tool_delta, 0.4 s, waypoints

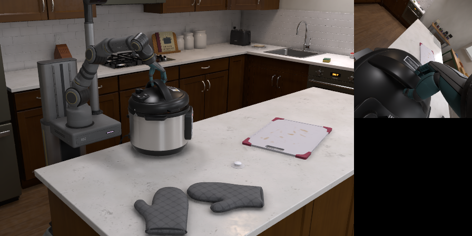R -94 437 1743, -12 99 -5, 88 13 46, 23, tips 13 22 104, 18 59 105, 4 56 104. Base. Camera 753, 0 33 95, 100 0 0

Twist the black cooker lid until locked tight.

R502508506499500500485t503519494i499487497m500499500 B500500500
